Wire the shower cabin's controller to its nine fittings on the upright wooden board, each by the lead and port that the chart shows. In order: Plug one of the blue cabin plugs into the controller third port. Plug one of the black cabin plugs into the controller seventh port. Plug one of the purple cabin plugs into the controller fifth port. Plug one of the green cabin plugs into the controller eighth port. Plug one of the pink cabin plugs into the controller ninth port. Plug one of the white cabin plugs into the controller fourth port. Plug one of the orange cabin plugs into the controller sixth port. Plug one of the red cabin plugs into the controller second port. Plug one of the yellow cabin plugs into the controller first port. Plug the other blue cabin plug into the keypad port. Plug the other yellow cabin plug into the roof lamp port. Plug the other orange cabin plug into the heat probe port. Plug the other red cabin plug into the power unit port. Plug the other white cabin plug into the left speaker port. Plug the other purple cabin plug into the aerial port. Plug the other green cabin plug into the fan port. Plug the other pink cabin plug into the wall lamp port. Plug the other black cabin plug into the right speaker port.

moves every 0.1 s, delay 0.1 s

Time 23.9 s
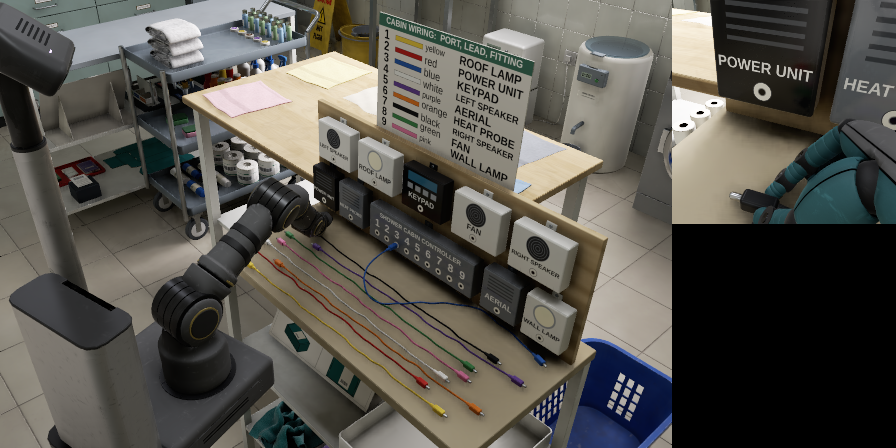C534 R488757626461577551579500562001t513528604i515548605m505537555e476675524

R521458461500529500500m500501499
R528457452500534500500i501493498
R534458445500538500500t501508498i501492497
R538461442500539500500t502510498i502490497
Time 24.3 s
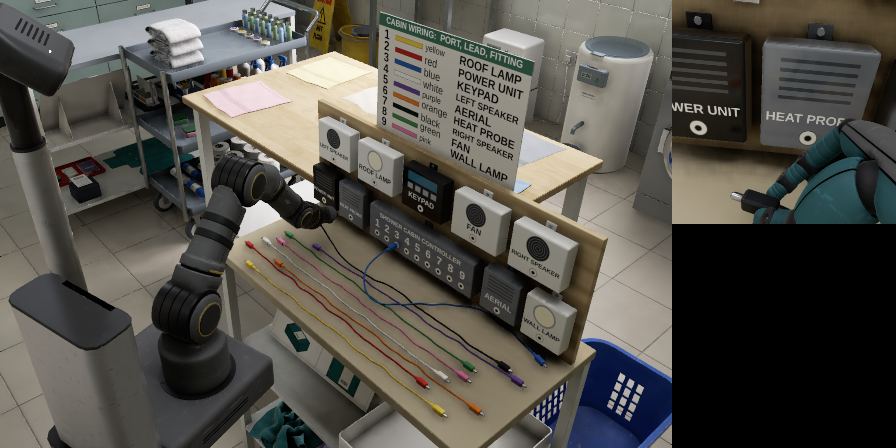C534 R496743612480577561595500530002t513528604i514548605m505538554e455657521

R542468440500538500500t502511497i502489496m500500499
R545476439500537500500t502512496i502489496
R548485439501534499500
R550492441501532499500t501511496
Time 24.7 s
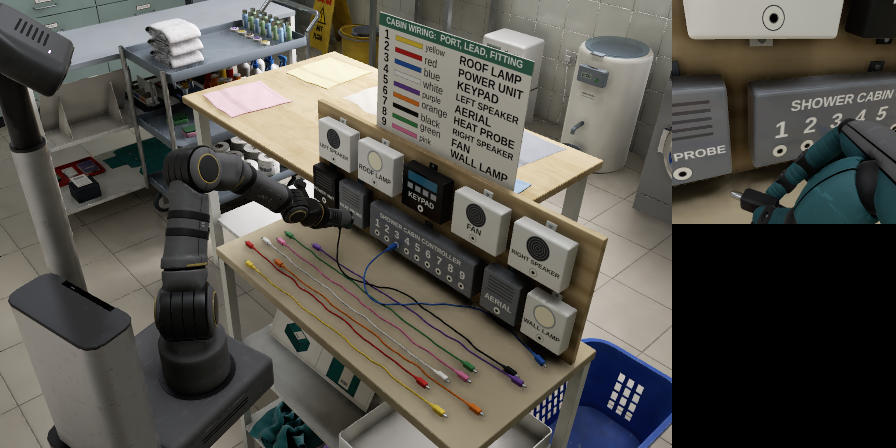C534 R511736593505577563599501490002t514528604i514548605m505538553e434655522

R552500442501529498500i502488496
R553508443500527499500
R554513443500526499500
R554516443500526499500t500509497i501490496
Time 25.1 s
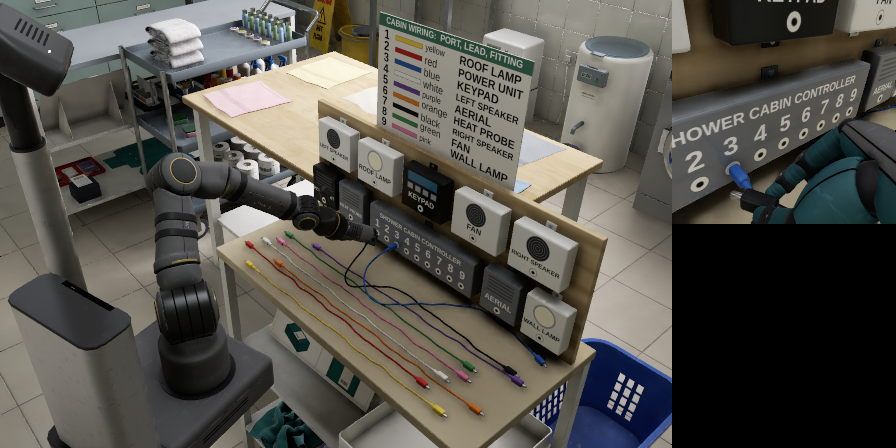C534 R527736578523576560593501464002t514528604i514548606m505537553e428663529

R554516443500526499500t500508498i500491497
R554516446499525499500t501510497i501490496
R553516459500523500500t501509498i501491497
R550516474500521500500t501510497i502490496
